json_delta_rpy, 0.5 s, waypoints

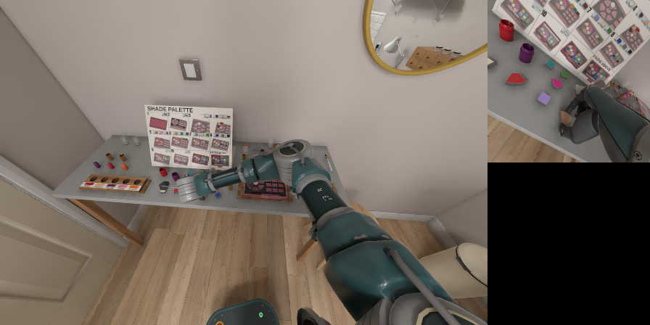R 557 64 15, 0 1 -100, 95 -31 0, 14, tips 15 26 125, 15 68 125, 7 44 74, -10 41 66, -21 39 59. Base. Camera 133 -19 630, 68 -15 -72, -22 -98 0

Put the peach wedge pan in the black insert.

{"arm": {"position": {"x": 0.1, "y": 0.0, "z": 0.9}, "rotation": {"roll": 0.0, "pitch": 0.4, "yaw": -0.6}, "grip": 0.00, "thumb": {"thumb_x": 0.0, "thumb_y": 4.9, "thumb_z": -0.7}, "index": {"index_x": 0.0, "index_y": -5.0, "index_z": 0.0}, "middle": {"middle_x": 0.0, "middle_y": 0.0, "middle_z": -2.5}, "ring": {"ring_x": 0.0, "ring_y": 0.0, "ring_z": -2.6}, "little": {"little_x": -0.2, "little_y": 0.1, "little_z": -0.6}}}
